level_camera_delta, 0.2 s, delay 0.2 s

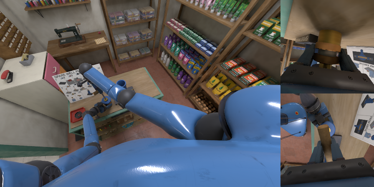R -321 619 415, 0 100 0, -64 0 77, 25. L -321 838 412, 45 50 73, -85 1 52, 67. Base. Camera 901, 0 85 53, 100 0 0

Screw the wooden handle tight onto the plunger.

R500501501500596500475 L500500500500500500490 B500500500
